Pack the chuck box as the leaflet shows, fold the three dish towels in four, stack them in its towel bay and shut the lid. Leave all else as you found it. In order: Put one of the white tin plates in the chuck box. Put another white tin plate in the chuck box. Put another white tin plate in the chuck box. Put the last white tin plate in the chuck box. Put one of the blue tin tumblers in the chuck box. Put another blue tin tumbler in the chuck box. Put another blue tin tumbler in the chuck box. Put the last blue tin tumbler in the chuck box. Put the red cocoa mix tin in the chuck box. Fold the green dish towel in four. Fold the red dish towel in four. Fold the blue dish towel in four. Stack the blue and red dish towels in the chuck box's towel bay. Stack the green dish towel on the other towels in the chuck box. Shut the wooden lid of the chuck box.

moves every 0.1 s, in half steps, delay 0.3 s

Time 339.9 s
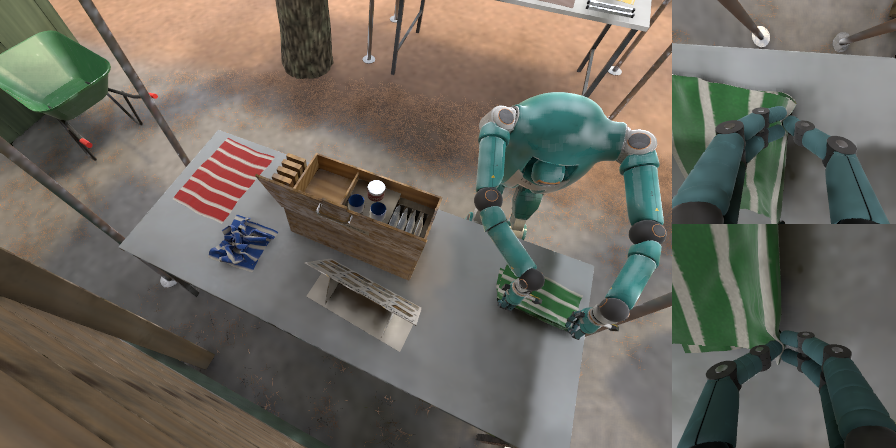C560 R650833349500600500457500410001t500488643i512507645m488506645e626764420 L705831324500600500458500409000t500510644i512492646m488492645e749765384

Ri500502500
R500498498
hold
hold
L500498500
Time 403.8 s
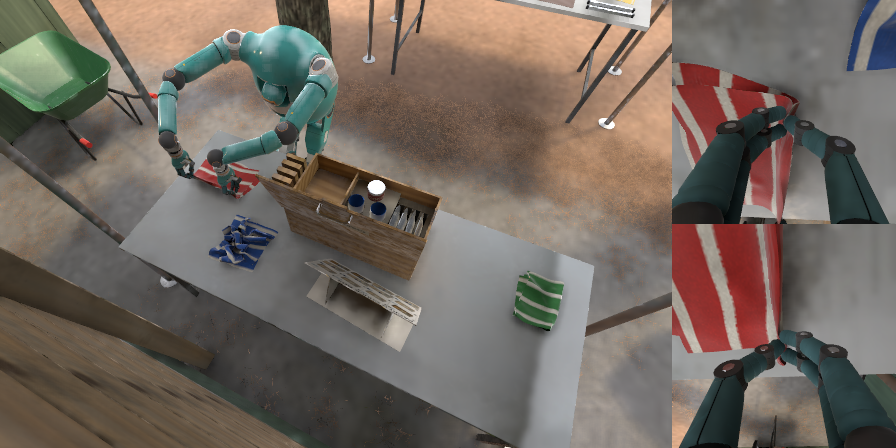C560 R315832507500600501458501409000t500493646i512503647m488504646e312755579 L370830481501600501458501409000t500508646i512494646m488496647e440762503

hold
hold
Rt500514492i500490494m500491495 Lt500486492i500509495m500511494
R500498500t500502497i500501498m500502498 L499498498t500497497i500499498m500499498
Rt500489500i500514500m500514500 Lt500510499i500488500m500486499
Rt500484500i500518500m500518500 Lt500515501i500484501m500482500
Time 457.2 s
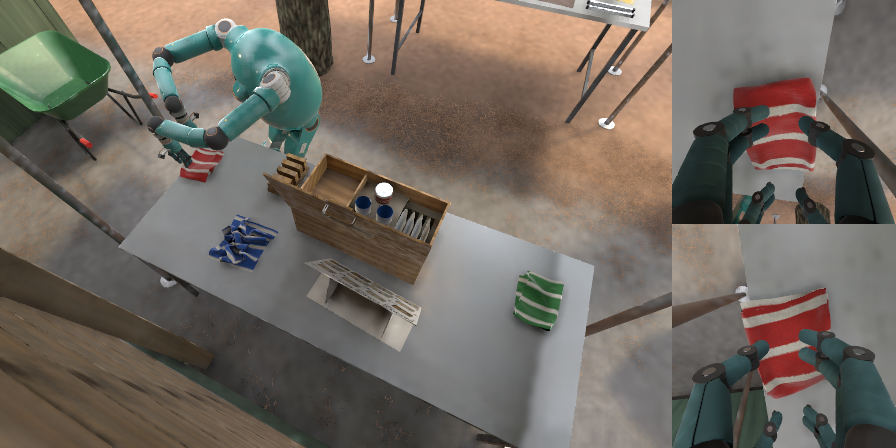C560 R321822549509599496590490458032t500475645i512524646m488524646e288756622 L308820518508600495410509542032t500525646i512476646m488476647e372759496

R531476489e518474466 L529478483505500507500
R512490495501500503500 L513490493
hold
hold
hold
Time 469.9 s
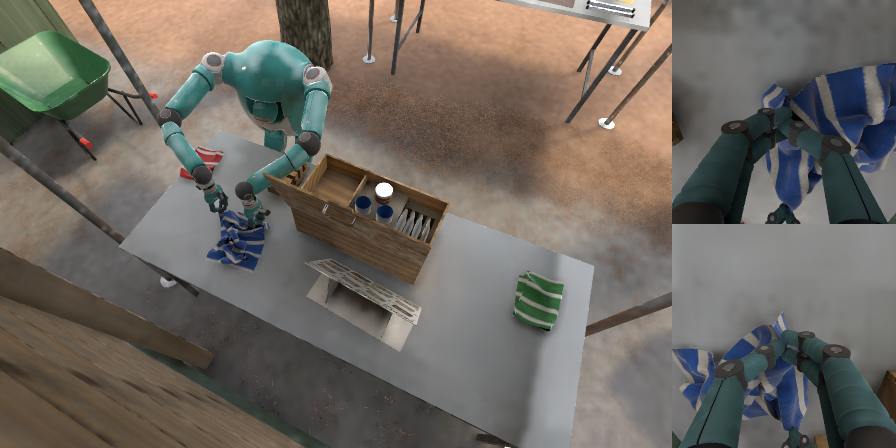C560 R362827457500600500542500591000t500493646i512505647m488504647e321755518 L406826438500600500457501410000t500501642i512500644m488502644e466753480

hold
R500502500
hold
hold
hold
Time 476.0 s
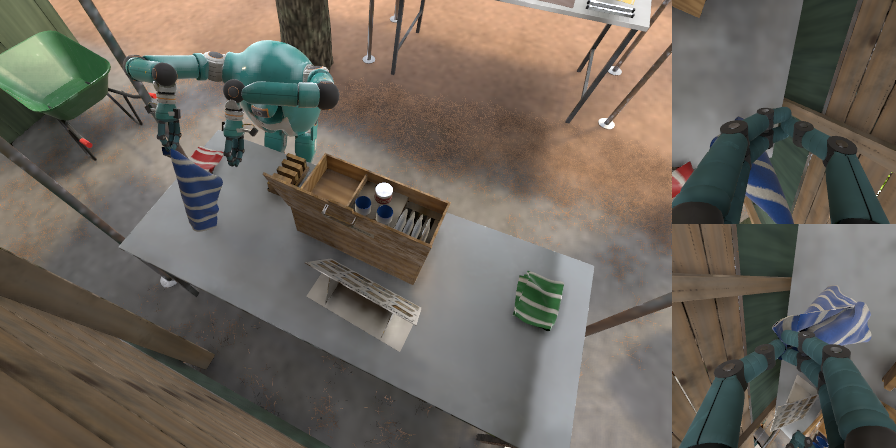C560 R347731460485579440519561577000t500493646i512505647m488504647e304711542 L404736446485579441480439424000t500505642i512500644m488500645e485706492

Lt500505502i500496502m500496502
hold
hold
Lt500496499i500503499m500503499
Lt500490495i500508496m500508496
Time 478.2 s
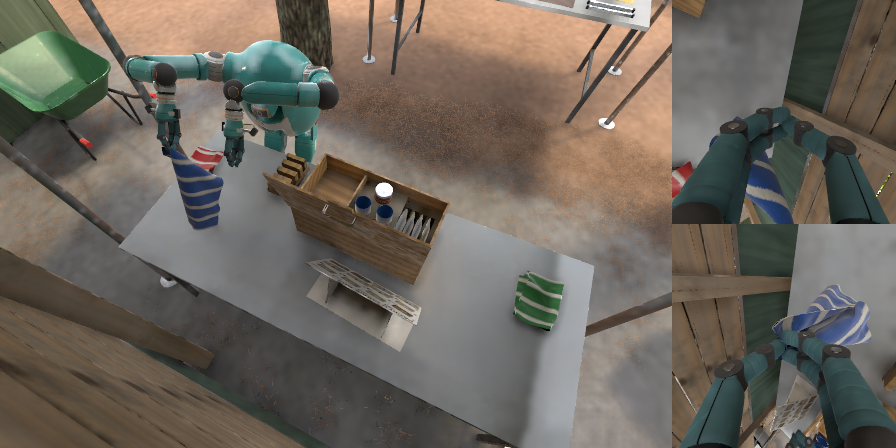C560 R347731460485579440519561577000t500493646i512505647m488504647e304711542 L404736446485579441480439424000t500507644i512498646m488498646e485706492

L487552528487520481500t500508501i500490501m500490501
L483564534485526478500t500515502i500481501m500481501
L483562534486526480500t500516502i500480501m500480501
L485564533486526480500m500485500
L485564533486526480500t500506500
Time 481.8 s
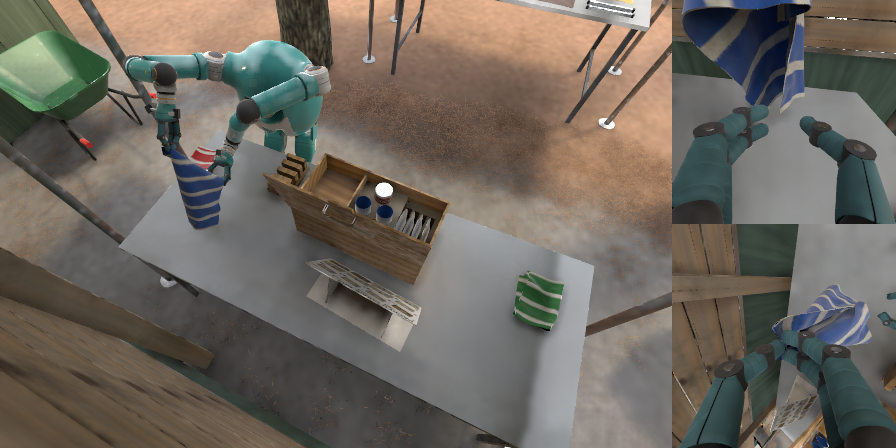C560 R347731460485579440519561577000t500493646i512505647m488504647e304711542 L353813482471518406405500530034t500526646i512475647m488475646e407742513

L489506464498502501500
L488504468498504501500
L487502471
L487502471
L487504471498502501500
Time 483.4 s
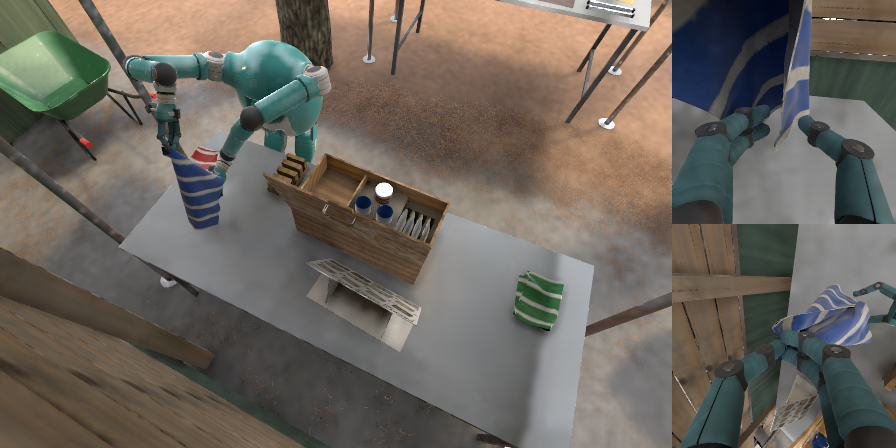C560 R347731460485579440519561577000t500493646i512505647m488504647e304711542 L346815462467514407406500533028t500523646i512478647m488477646e409747510

L499498498t500495500i500506500m500505500
Lt500495500i500506500m500505500
Lt500495500i500506500m500505500
Lt500495500i500506500m500505500
Lt500495500i500506500m500505500
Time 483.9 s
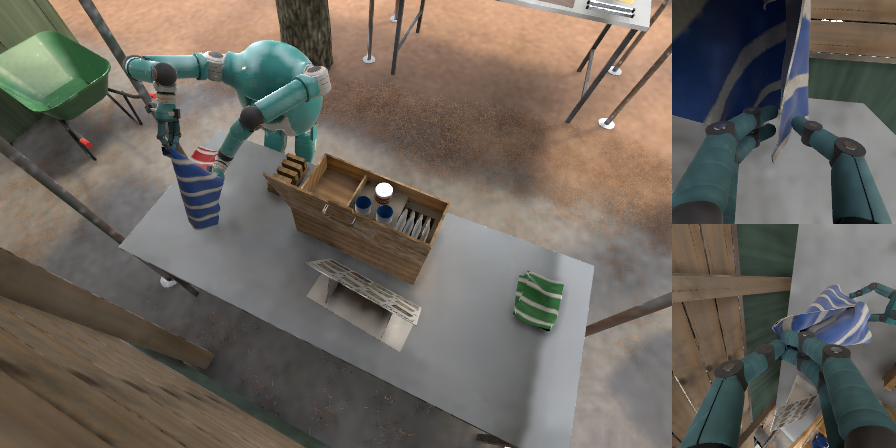C560 R347731460485579440519561577000t500493646i512505647m488504647e304711542 L345813460468514407406500533014t500516646i512486647m488484647e410747509

Lt500495500m500505500
Lt500495500i500505500m500505500
Lt500495500i500506500m500505500
Lt500494500i500505499m500505500
Lm500506500
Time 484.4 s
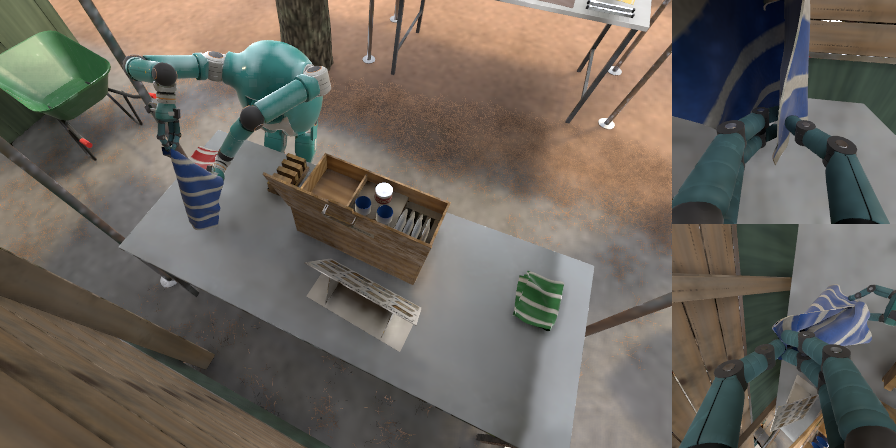C560 R347731460485579440519561577000t500493646i512505647m488504647e304711542 L345813460468514407406500533000t500509646i512494647m488491647e410746509

Lt500493497i500508497m500505498
Lt500481490i500516492m500514493
Lt500472482i500524487m500522488
Lt500469479i500526484m500524486
Li500525485
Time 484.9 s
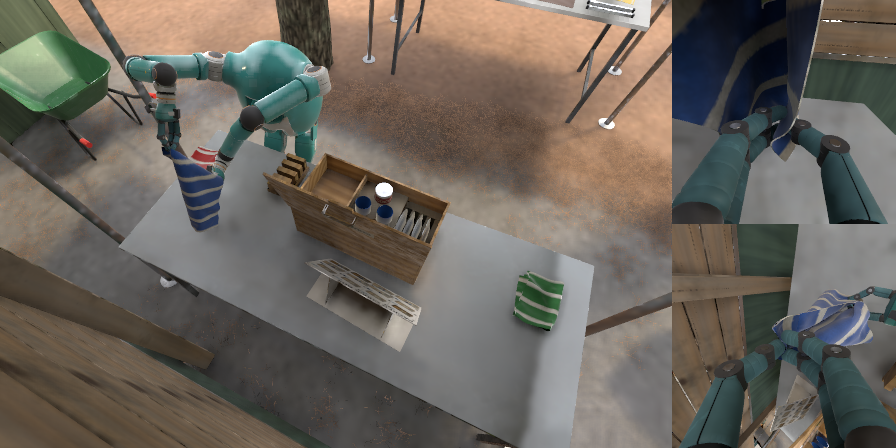C560 R347731460485579440519561577000t500493646i512505647m488504647e304711542 L345813460468514407406500533000t500507647i512496648m488495648e410746509

hold
hold
hold
hold
hold
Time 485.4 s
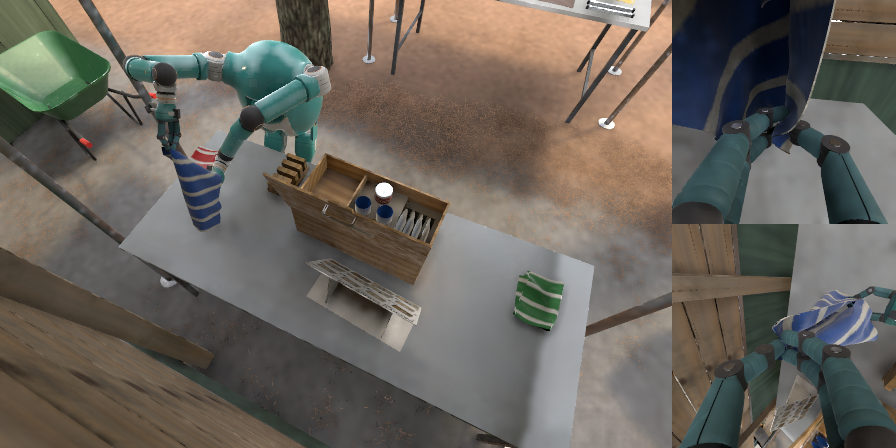C560 R347731460485579441519561577000t500493646i512505647m488504647e304711542 L345813460468514407406500533000t500504646i512498647m488497647e410746509

hold
hold
hold
hold
hold
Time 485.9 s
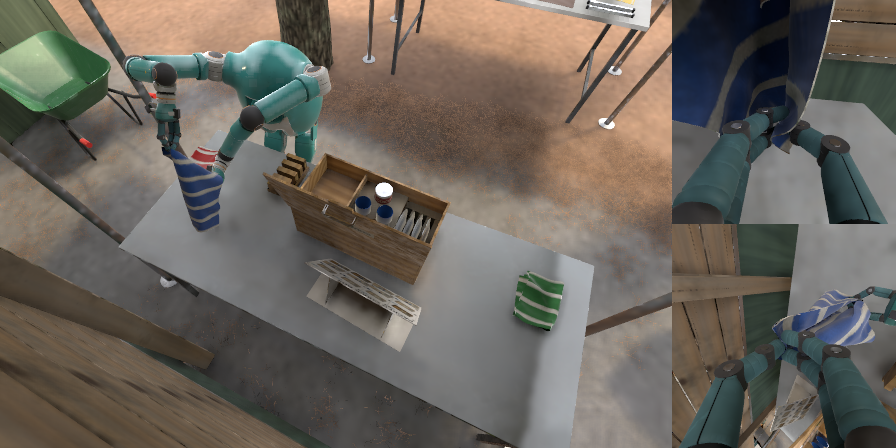C560 R347731460485579440519561577000t500493646i512505647m488504647e304711542 L345813460468514407406500533000t500504646i512498647m488497647e410746509

hold
hold
hold
hold
hold
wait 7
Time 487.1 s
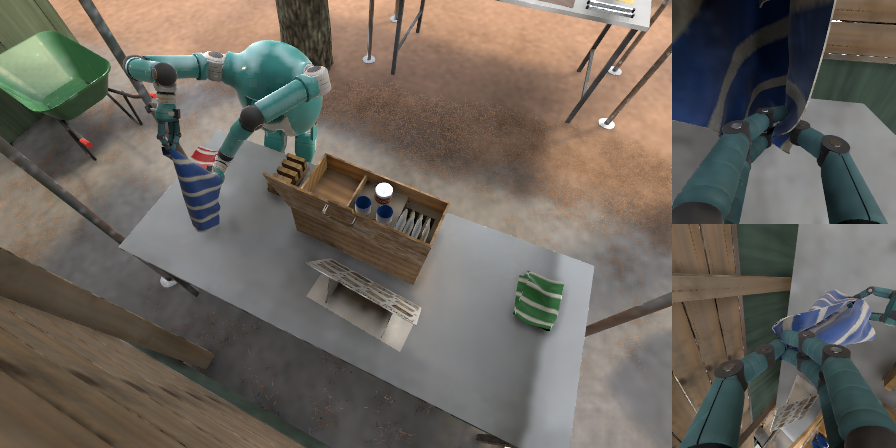C560 R347731460485579440519561577000t500493646i512505647m488504647e304711542 L345813460468514407406500533000t500504646i512498647m488497647e410746509

hold
hold
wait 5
R500500500498510490500 L503494508502500499500
R500500500497522480500 L506490517505502496500
R499500498496528478500 L508488521505502496500
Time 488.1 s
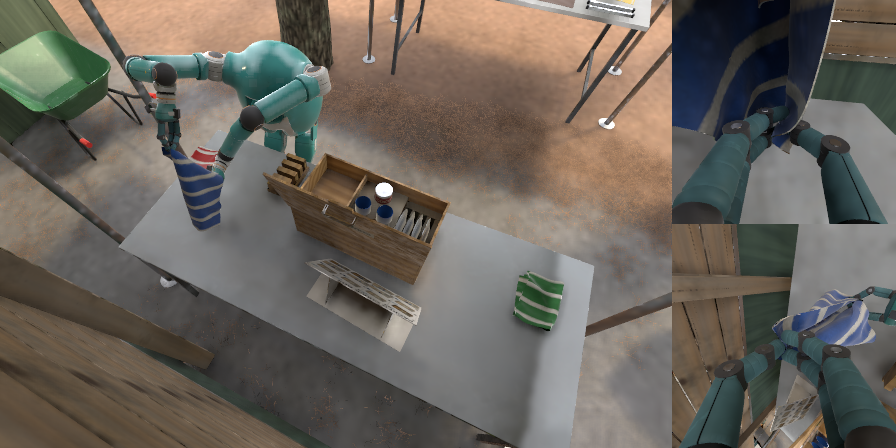C560 R347731460485579440519561577000t500493646i512505647m488504647e304711542 L345813460468514407406500533000t500504646i512498647m488497647e410746509

R499500498496528478500 L508488521506500498500
R499500498496526478500 L509486518506500498500
R498500501496526478500 L509486518506500498500
R498500501496526478500 L508488521506500498500
R500500500494526479500 L507488519505500496500
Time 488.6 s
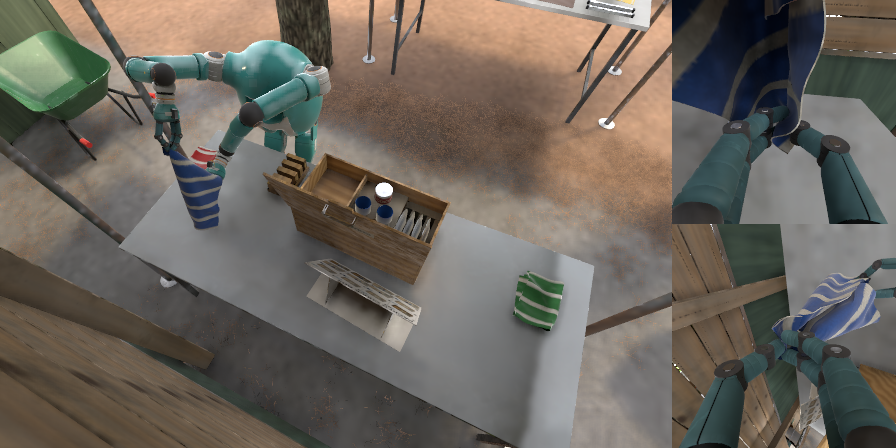C560 R347731460487580441545558568000t500493646i512505647m488504647e304712542 L347811465467519408406500534000t500504646i512498647m488497647e410742509

R499500498494526479500 L507488519507502495500
R499502498496526478500 L508488521508502497500
R499502498496528478500 L509488518508500497500
R500502500497528480500 L509486518509500497500e506472500
R500500500497526480500 L509486518509500495500e505470502
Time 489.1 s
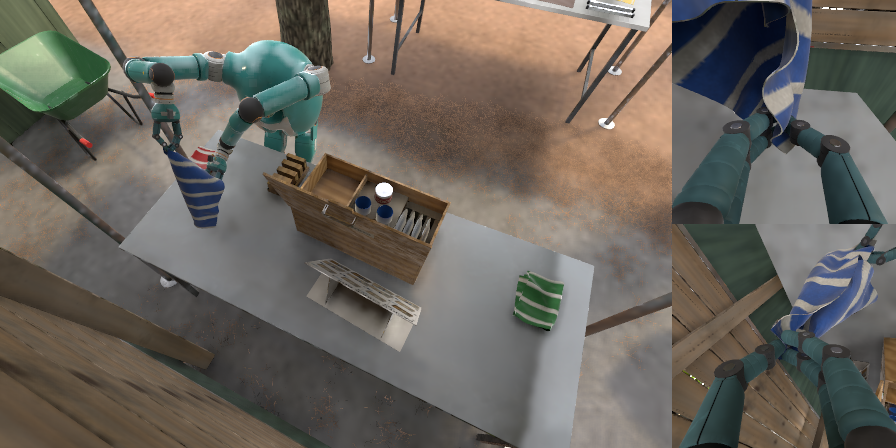C560 R346731460488580441571549552000t500493646i512505647m488504647e303713542 L349808470467526409406501535000t500504646i512498647m488497647e412735508

R500498500496526478500 L507486519509502495500
R500498500496526478500 L506484517509502497500
R499500498496526478500e499498503 L508484516511500496500
R499502498496526478500 L510486516512500493500
R500502500496528478500 L508484516512502493500
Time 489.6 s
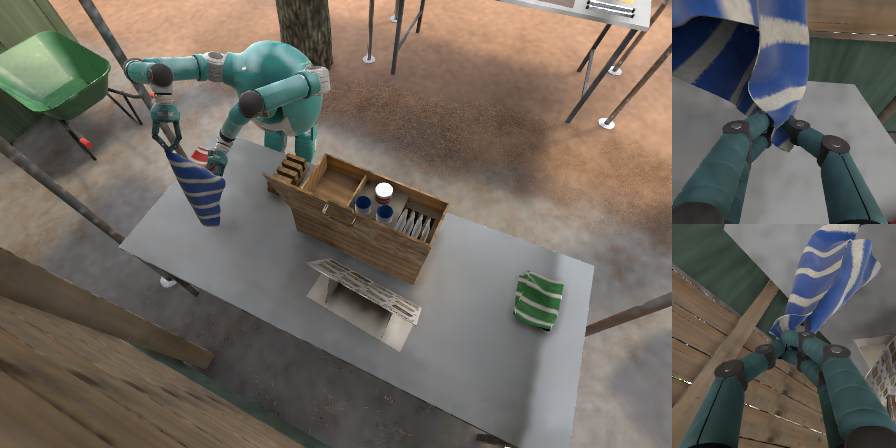C560 R346731460489580441589534529000t500493646i512505647m488504647e303714541 L352804475467534412407502536000t500504646i512498647m488497646e414728508

R500502500499528479500 L508482516513502495500
R500500500499526479500 L508484516513502495500
R500502500497526480500 L509484514512502493500
R500502500496528478500 L507484514512502493500
R500502500496528478500 L507484514512500493500
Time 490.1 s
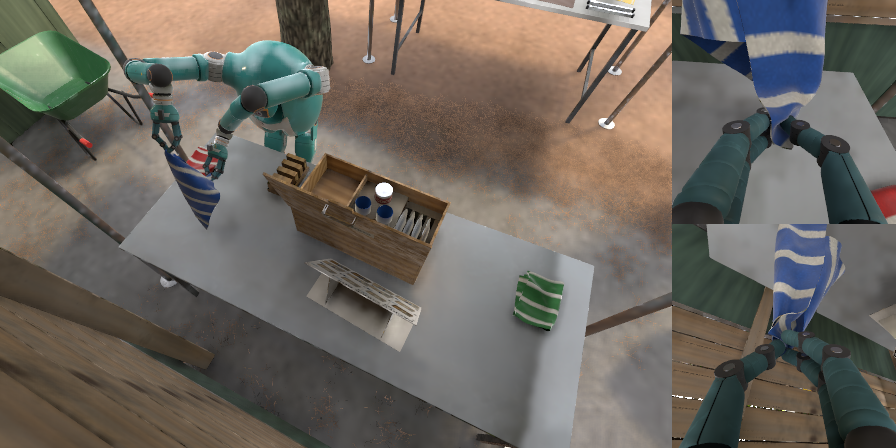C560 R346732459490581442599515504000t500493646i512505647m488504647e303714541 L354800480468546417407502537000t500504646i512498647m488497646e418721506

R500502500497526480500 L507486514512500493500
R499502498497526480500 L507484514513502495500t500471481
R499500498499528479500e501496502 L507484512513502495500
R500500500499528479500 L509486512514502493500
R500500500497528480500 L509484514514502493500
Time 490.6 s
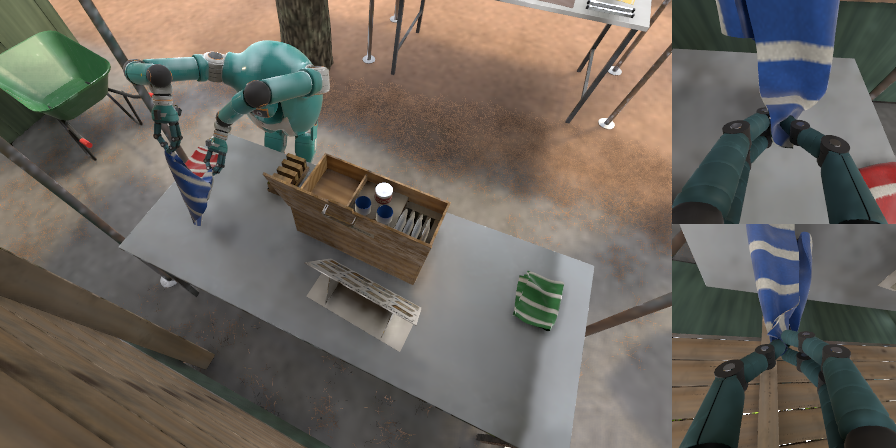C560 R346732459491581442598495479000t500493645i512505646m488504647e302715541 L356797484471557423408504538000t500504646i512498647m488497646e423714505

R500504500496526478500 L507486514513502495500
R500502500496526478500 L507484512513500495500
R498502501499528479500 L507484512512500493500
R500500500499528479500 L507484512512502493500
R502500499497526480500 L507486512512502493500
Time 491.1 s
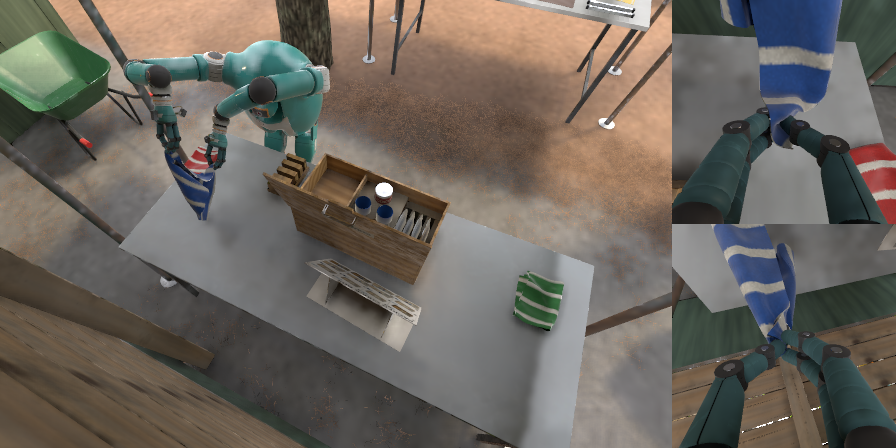C560 R346733459492581442586476455000t500493645i512505647m488504647e302715541 L358793488473568432408503540000t500504646i512498647m488497646e428709503

R500500500497524480500 L509486512513502495500e515484501
R498502501498516488500 Le508488504
L501496502504500499500
hold
L500500500
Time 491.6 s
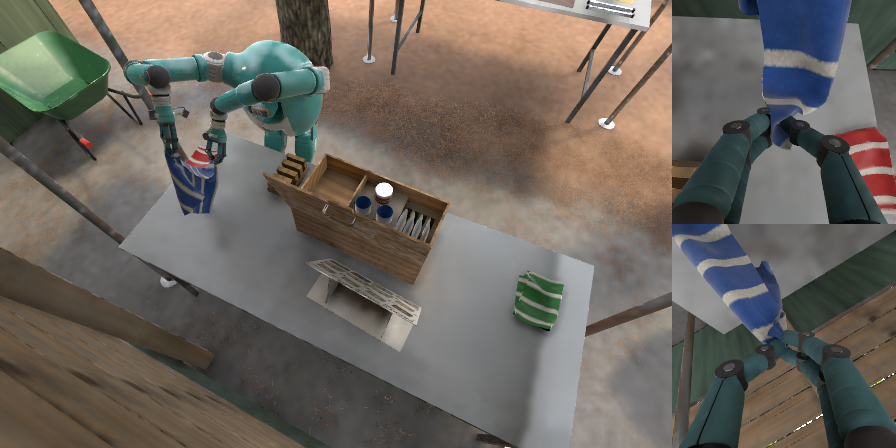C560 R346733459493581442567460437000t500493645i512505647m488504647e302716541 L360789492475577440409503542000t500504645i512498647m488497646e433706503

hold
hold
hold
hold
hold
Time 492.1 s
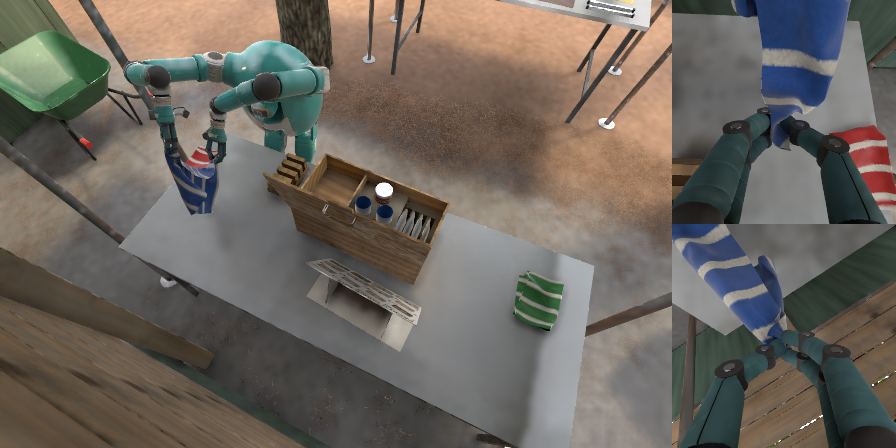C560 R346733459493581442566460436000t500493645i512505647m488504647e302716541 L361789492476577441409503541000t500504645i512498647m488497646e433705503

hold
hold
hold
hold
hold
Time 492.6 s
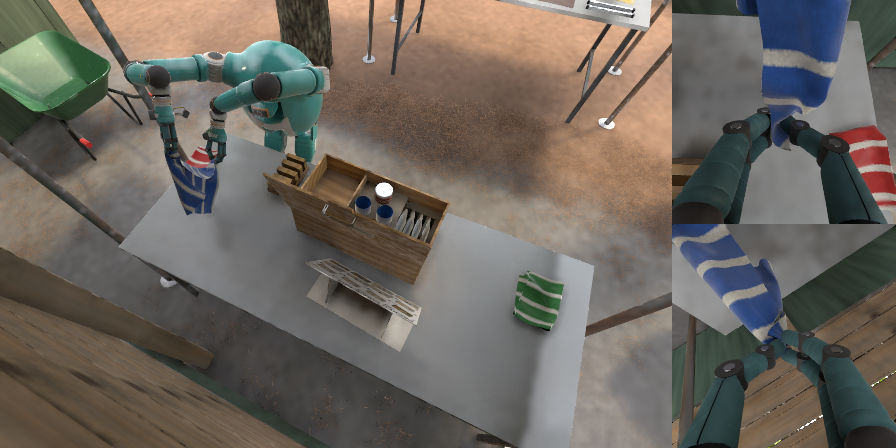C560 R346733459493581442566460436000t500493645i512505647m488504647e302716541 L361789492476577441409503541000t500504645i512498647m488497646e433705503

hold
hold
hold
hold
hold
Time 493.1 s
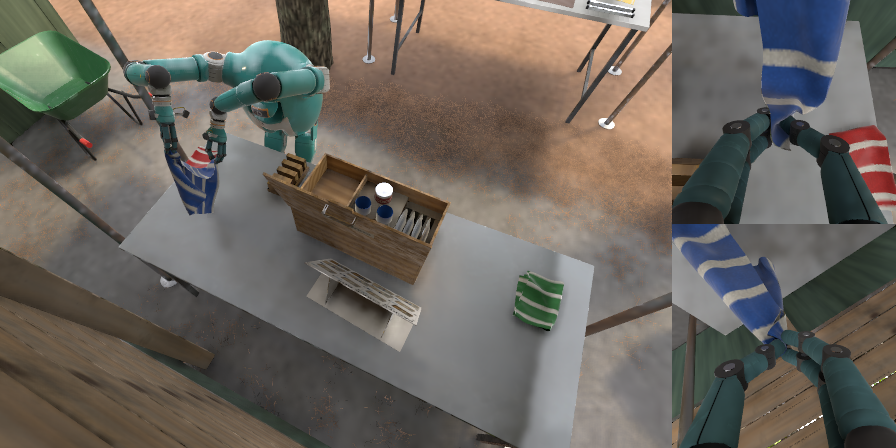C560 R346733459493581442566460436000t500493645i512505647m488504647e302716541 L361789492476577441409503541000t500504645i512498647m488497646e433705503

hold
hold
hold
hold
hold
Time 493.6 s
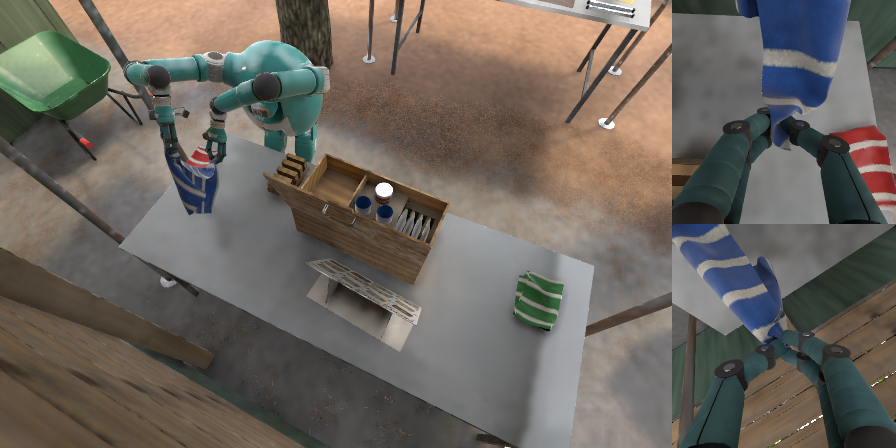C560 R346733459493581442566460436000t500493645i512505647m488504647e302716541 L361789492476577441409503541000t500504645i512498647m488497646e433705503

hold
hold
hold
R499500498
R497500497 L499500498 B498499501
R495500498500502500500 L496500495500502500500 B497498503
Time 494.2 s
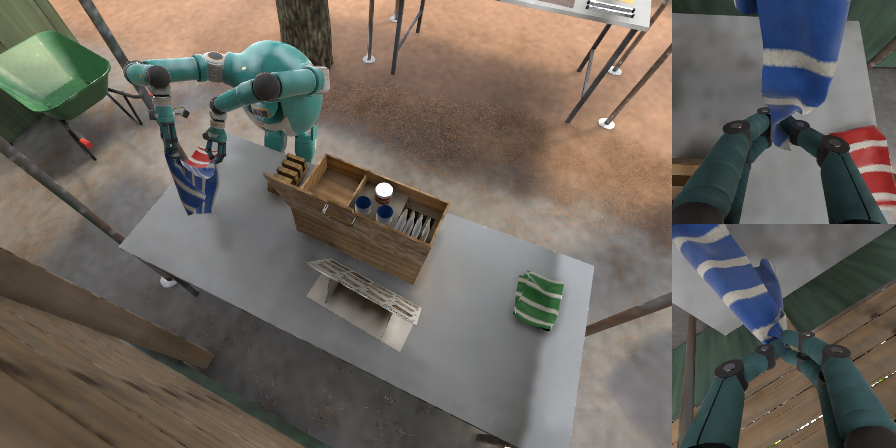C560 R346733459493581442566460436000t500493645i512505647m488504647e302716541 L361789492476577441409503541000t500504645i512498647m488497646e433705503

R493498498 L494500496 B496498505
R490498495500504500500 L494498494498502501500 B495497506
R490500491 L493500492500504500500 B493497508
R487500492500504500500 L490500491500504500500 B492496509
R485500493500504500500 L490500489500504500500 B491496510
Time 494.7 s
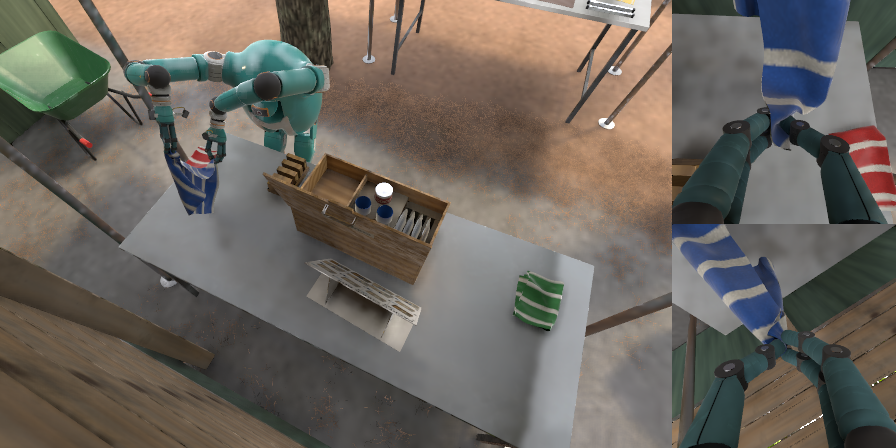C560 R346733459493581442566460436000t500493645i512505647m488504647e302716541 L360789492476577441409503541000t500504645i512498647m488497646e434705504

R482500491500504500500 L490500489500504500500 B490495511
R482500489500506500500 L489500487500504500500 B489495512
R482498489500506500500 L487500485500506500500 B488494513
R482498489500506500500 L485500484500506500500 B488494514
R478500488498506501500e499498502 L485500484500506500500 B487493515
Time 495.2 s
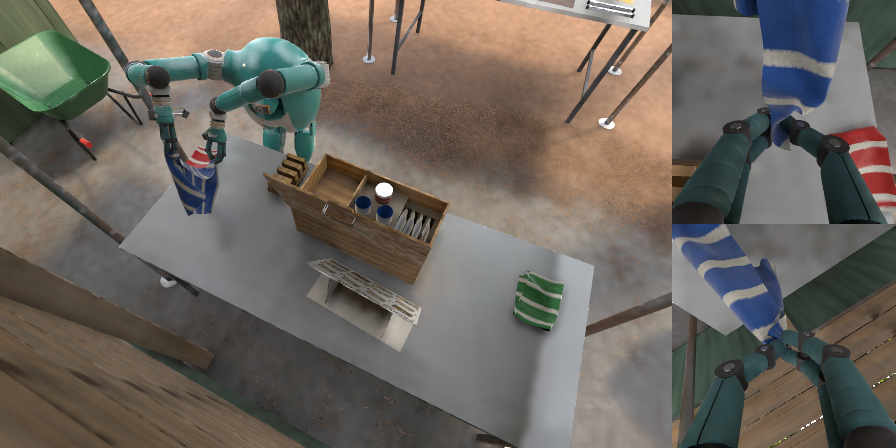C560 R346733459493581442566460436000t500493645i512505647m488504647e303717542 L360789492476577441409503541000t500504645i512498647m488497646e436707508

R477502486498506501500e497496505 L485500484500506500500 B486493515
R475500486500506500500 L485500481498508501500 B486493516
R476498486499506498500 L483498482498508501500 B486493516
R477502483500506500500 L485502481500506500500 B485492517
R475500483500508500500 L483500481500506500500 B485492517
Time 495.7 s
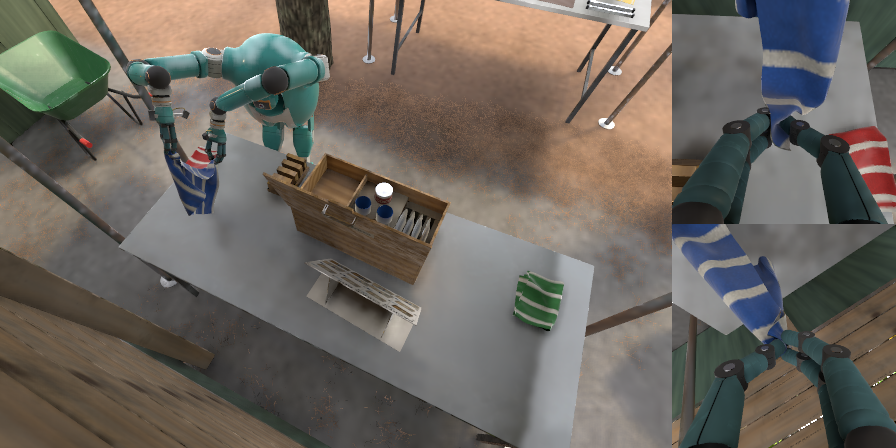C560 R346733459493581442566460436000t500493645i512505647m488504647e304716543 L360789492476577441409503541000t500504645i512498647m488497646e439709515

R475498487500508500500 L482500482500508500500 B485492517
R475500487500506500500 L482500481500508500500 B485493516
R477500484498506500500 L484500481500506500500 B485493516
R477500484498508500500 L485500482500506502500 B486493516
R477500486500508500500 L485500482500506502500 B486493516
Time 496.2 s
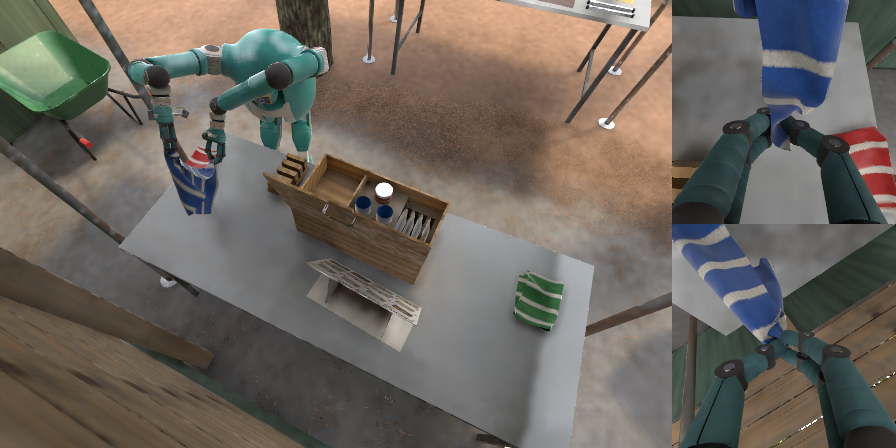C560 R346733459493581442566460436000t500493645i512505647m488504647e306717544 L360789491476577441409504542000t500504645i512498647m488497646e441711524

R478500487500506500500 L485500482500506500500 B486493515
R480500487500504500500 L486500484500506500500 B487493515
R480498489500506500500 L486498486498506500500 B488494514
R482500488500506500500 L486500486500506500500 B489494513
R485500488500504500500 L488500485500504500500 B490495511
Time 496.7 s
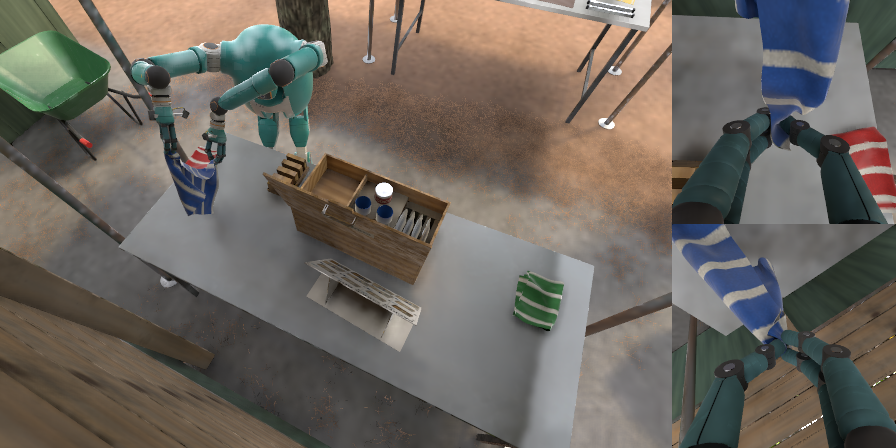C560 R346733459493581442566460436000t500493645i512505647m488504647e307717545 L360789491476577441409503542000t500504645i512498647m488497646e442714533

R485500489500504500500 L491500487500504500500 B491495510
R485500491 L491502491500504500500 B491496510
R489500493498504500500 L493500491500504500500 B492496509
R492500495 L493500492 B494497507
R492500497500502500500 L496500494500502500500 B496498505
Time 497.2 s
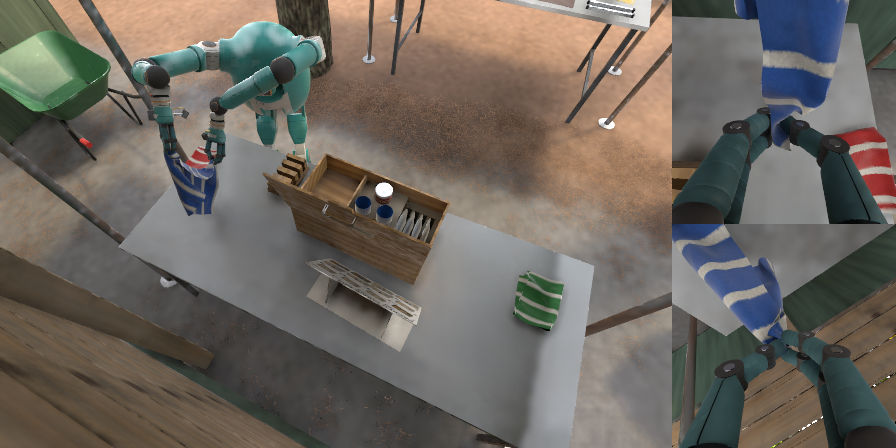C560 R346733459493581442565460436000t500493645i512505647m488504647e308717546 L360789491476577441409503542000t500504645i512498647m488497646e442717540

R494500494 L496502494 B497498504
R498500496 B497499503
hold
L500498500
hold
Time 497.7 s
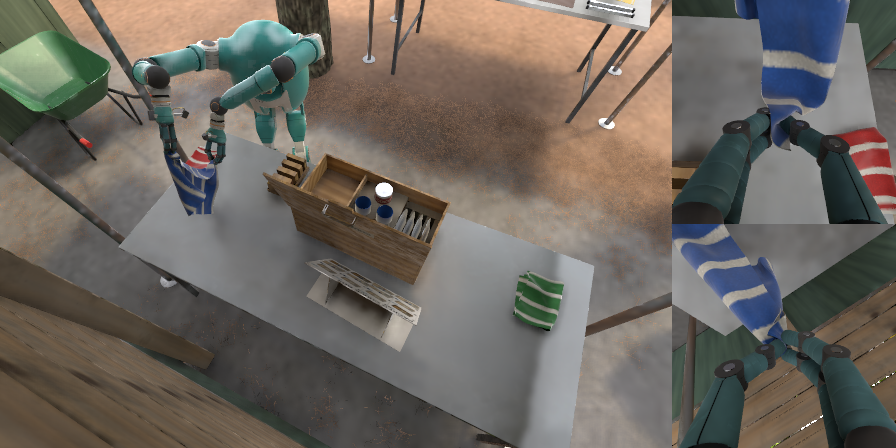C560 R346733458493581442566460436000t500493645i512505647m488504647e309718546 L360789491476577441409503542000t500504645i512498647m488497646e442718544

hold
hold
hold
hold
hold
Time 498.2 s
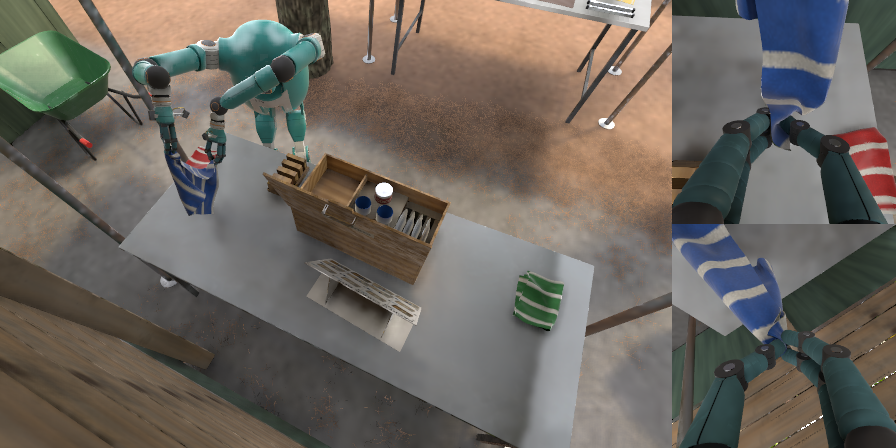C560 R346733459493581442566460436000t500493645i512505647m488504647e309718547 L360789491476577441409503541000t500504645i512498647m488497646e442718544

hold
E489510
E466530
E440553
E428565
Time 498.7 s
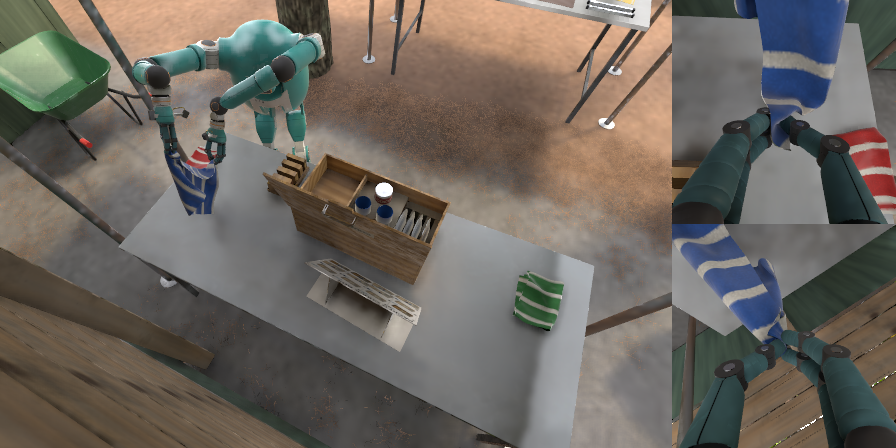C560 R346733459493581442566460436000t500493645i512505647m488504647e309718547 L360789491476577441409504541000t500504645i512498647m488497646e442718544

E437557
hold
hold
hold
hold
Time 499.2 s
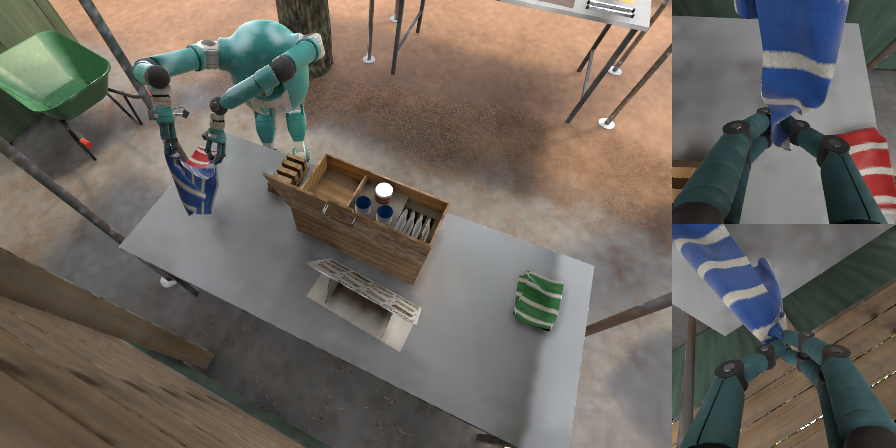C560 R346733459493581442566460436000t500493645i512505647m488504647e309718547 L360789491476577441409504541000t500504645i512498647m488497646e442718544

hold
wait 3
R502508499501512493500 L511488515507500497500
R504518498503524486500 L520476528513500495500
R506522498502528484500 L525470535516500496500
R506522498502530484500 L525472535517500495500
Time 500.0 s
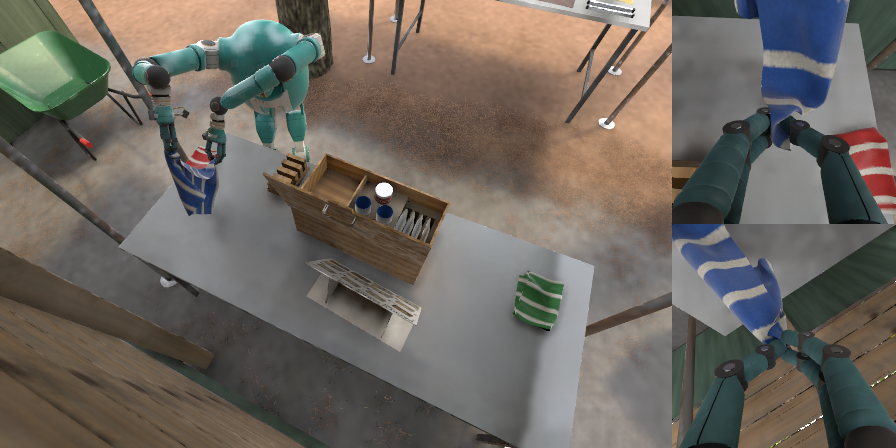C560 R346733459493581442565459436000t500493645i512505647m488504647e309718547 L361789492476578441409504541000t500504645i512498647m488497646e442718544

R506522498504530483500 L523472536517502493500
R506522498504528483500 L523470534517502493500
R506522498504528483500 L523470534517500495500
R506522498502530484500 L525472533517500493500
R506524498502530484500 L525472533517500493500
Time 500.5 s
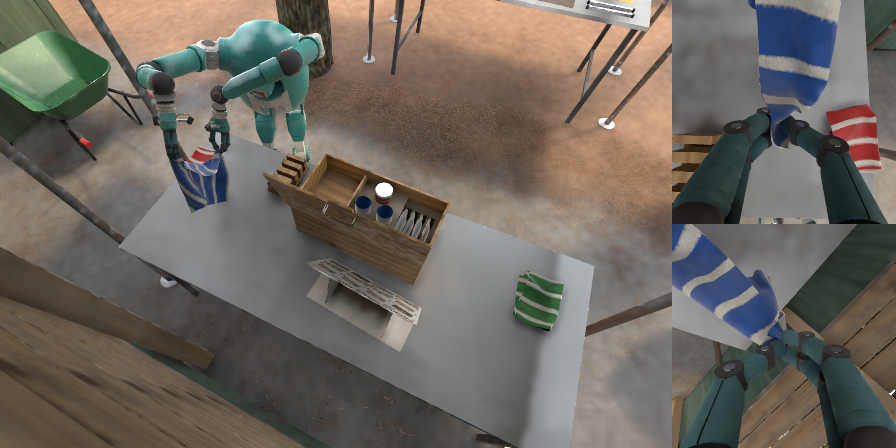C560 R347739458491584447539454420000t500493645i512505647m488504647e311720544 L367782502480586454410502543000t500504645i512498647m488498646e448712545

R506526498505530485500 L523470534518500492500
R506528498505530485500 L522468532518500492500
R506528498505530485500 L522468532517500493500
R506530498505530487500e512508493 L524468531516500491500
R506530498505530487500e514502492 L522468532516500491500
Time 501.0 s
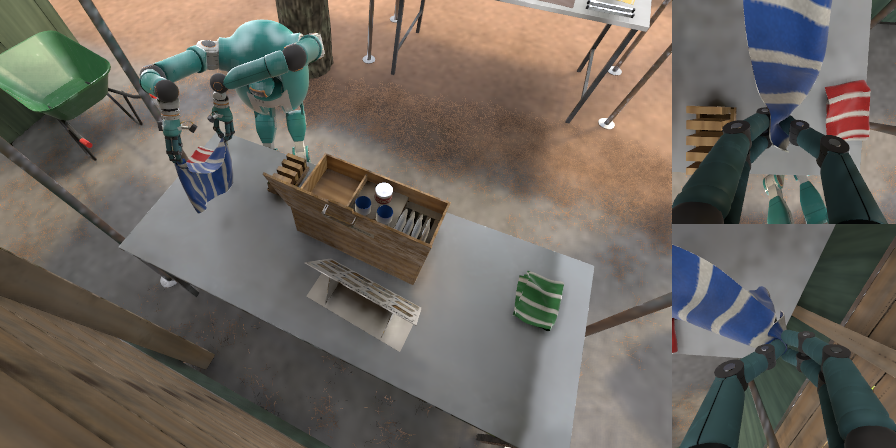C560 R349746458489587452508453412000t500493645i512505647m488504647e314722542 L374774512485594468410500543000t500503645i512498648m488498646e454708546

R506532498505530487500 L521470530518500491500
R505532496504530488500 L521468530518500492500
R505532496506530489500 L521468530517500493500
R506530498506528489500 L520470528516500491500
R504520498503518492500 L512482519510500494500
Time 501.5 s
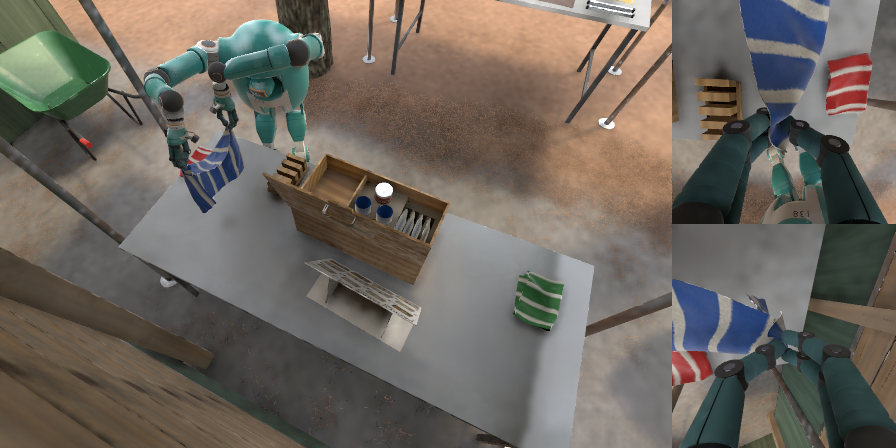C560 R350754457488591460477458412000t500494645i512505647m488504647e317725540 L380765521492598483410500543000t500503645i512497648m488498646e457705548

L503494507
hold
hold
hold
hold
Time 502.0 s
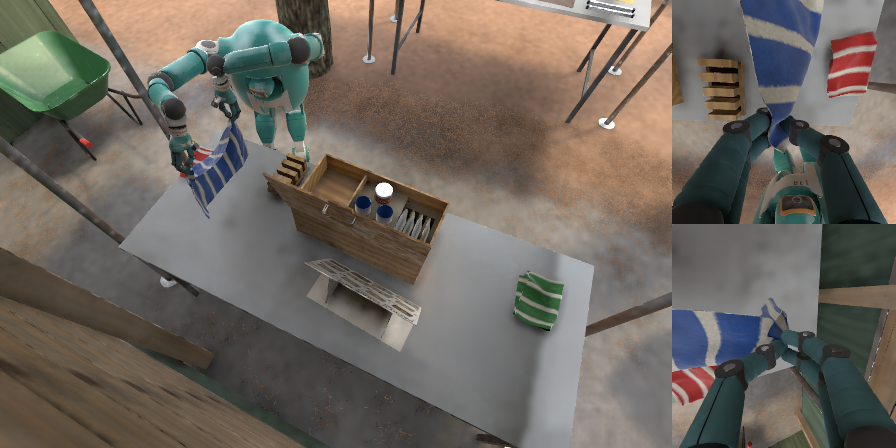C560 R351759457488593465460463416000t500494645i512505647m488504647e320727538 L383760526496600492409500543000t500503645i512497648m488498646e458703549

L499502498
L501502497
hold
hold
hold
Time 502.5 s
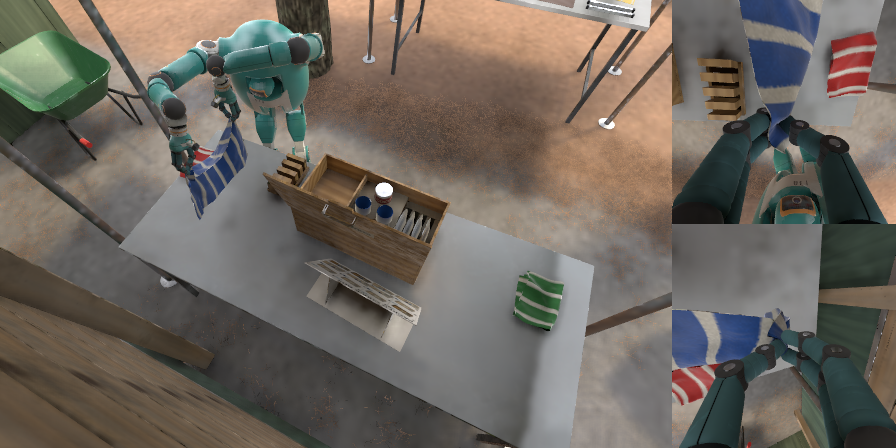C560 R351759457488593465460463416000t500494645i512505647m488504647e320727538 L383761526496600492409500542000t500503645i512497648m488498646e458703549

hold
hold
hold
hold
hold
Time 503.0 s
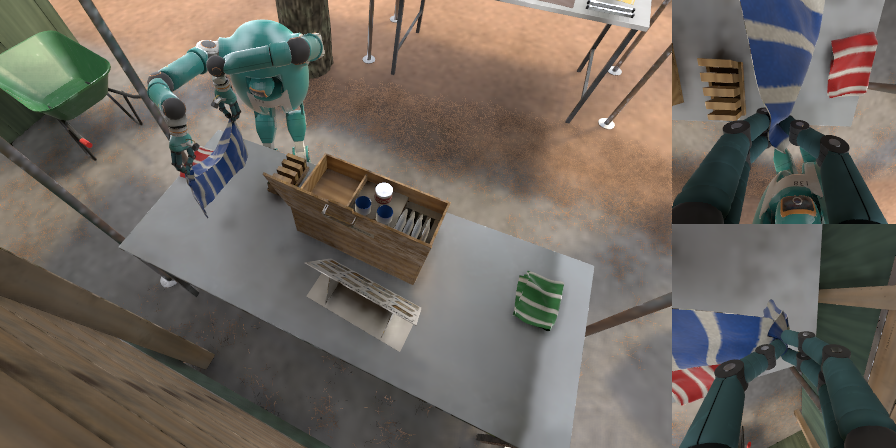C560 R351759457488593465460463416000t500494645i512505647m488504647e320727538 L383761526496600492409500542000t500503645i512497648m488498646e458703548

hold
hold
hold
hold
hold
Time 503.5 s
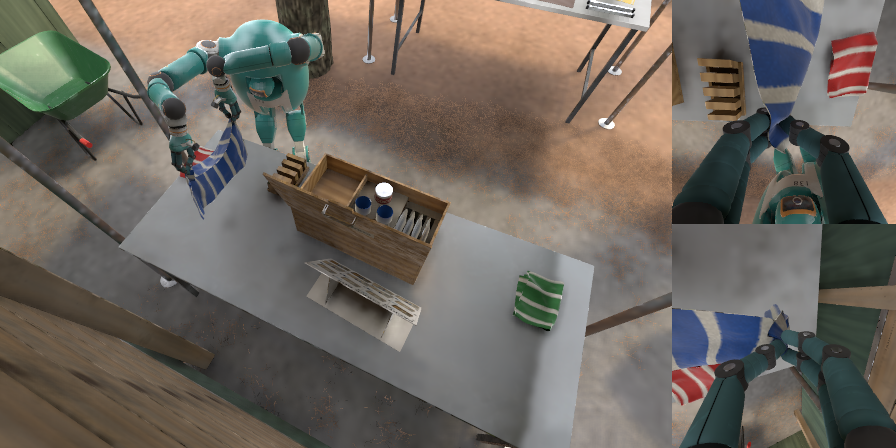C560 R351759457488593465460463416000t500494645i512505647m488504647e320727538 L383761526496600492409500542000t500503645i512497648m488498646e458703548

hold
hold
hold
hold
hold
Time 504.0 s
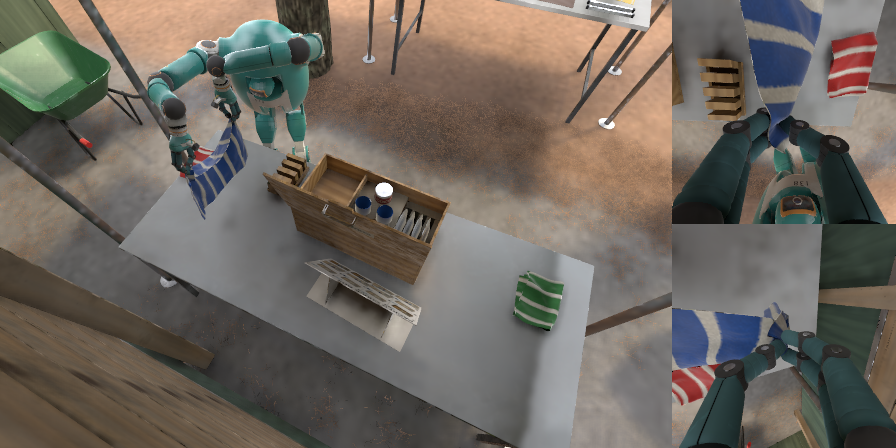C560 R351759457488593465460463416000t500494645i512505647m488504647e320727538 L383761526496600492409500542000t500503645i512497648m488498646e458703548

hold
R522502495497500499500 L522502495
R544504491493500499500 L544504491
R556506488493500499500 L556504488e550496501
R555506486493498499500 L556504490
R551506488493498499500 L553504491
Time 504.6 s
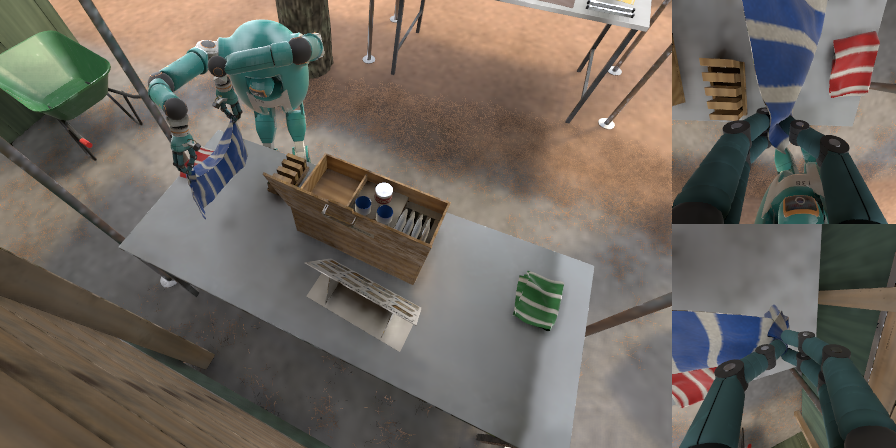C560 R354760456488592464460462417000t500494645i512505647m488504647e321727538 L386761525496600492409500542000t500503645i512497648m488498646e460703548

R551508488493500499500 L552506489
R553506487493500499500 L551504488
R553504487493500499500 L553504487
R551504488493500499500 L554504489
R549506488493498499500 L553506491
